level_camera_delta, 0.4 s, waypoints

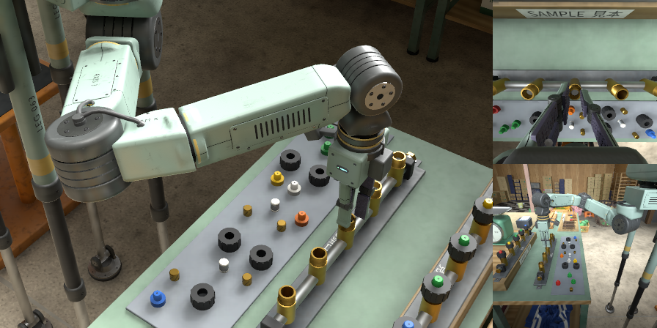R 154 818 756, 0 100 0, -58 0 -81, 19. Camera 916, 0 69 72, 100 0 0

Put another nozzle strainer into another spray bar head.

R498496500500500500505
